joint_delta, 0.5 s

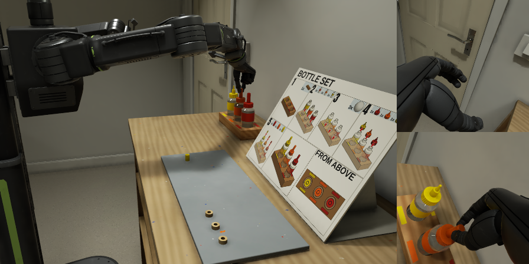R joints 102 24 -106 69 89 -50 26, 676 -86 152, -1 0 -100, 92 38 -1, 0, tips 13 31 104, 13 50 105, 6 38 53, -9 36 47, -18 35 43. L joints 132 90 -122 127 -125 50 -67, 520 332 252, 55 -57 -61, -72 -70 0, 57, tips 12 -5 104, 20 -74 105, 5 -74 105, -8 -34 55, -18 -33 50. Torso joints 693. Base. Camera 3 -1088 406, 42 85 -33, 89 -45 0

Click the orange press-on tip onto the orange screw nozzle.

R509498492498511501498500t502516494i503483493m500500500r500500501l500500500 L500501500501499500500500t500500500i500500500l500500500 B500500500
